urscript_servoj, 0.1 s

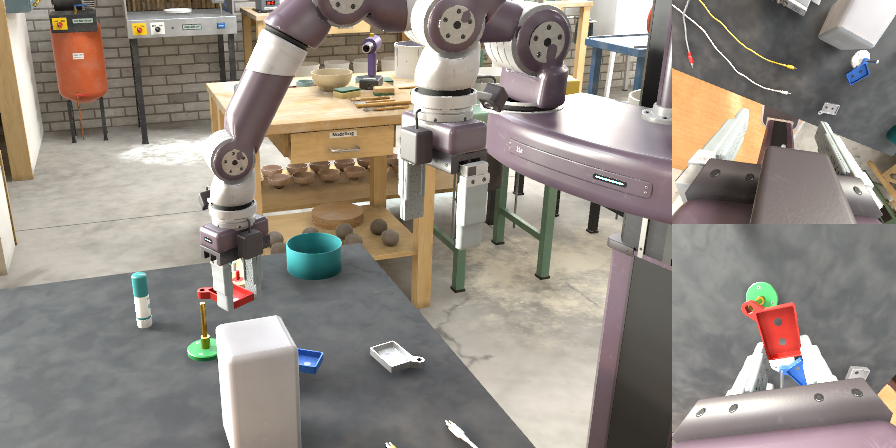R joints 11 75 -11 86 -1 30 -115, 526 -285 111, -1 -1 -100, -96 -26 1, 44. L joints -21 16 24 99 0 41 22, 411 51 320, 0 0 -100, 0 -100 0, 94. Torso joints 827. Base. Camera 911 681 633, -47 -81 -37, -86 50 -1
servoj([0.1966, 1.3063, -0.1886, 1.5066, -0.0249, 0.5243, -2.0122]) # right
rq_move(136) # right
servoj([-0.3748, 0.2715, 0.4274, 1.7304, -0.0011, 0.7118, 0.3755]) # left
rq_move(0) # left
set_torso([0.827])
set_base([0.000, 0.000, 0.0000])

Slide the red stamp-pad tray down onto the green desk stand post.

servoj([0.1974, 1.3114, -0.1895, 1.4966, -0.0262, 0.5271, -2.0418]) # right
rq_move(164) # right
set_base([0.000, 0.000, 0.0004])
